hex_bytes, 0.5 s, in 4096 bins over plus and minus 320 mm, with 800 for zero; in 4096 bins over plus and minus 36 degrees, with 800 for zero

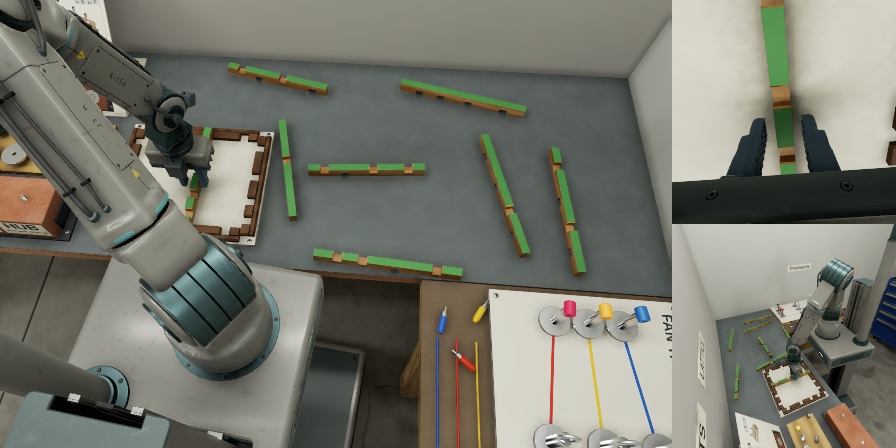R -299 872 551, 0 100 0, 100 -1 -8, 31. Base. Camera 1762, -1 89 46, 100 2 0

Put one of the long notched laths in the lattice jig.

84D8E77078008028D8B7D800800800
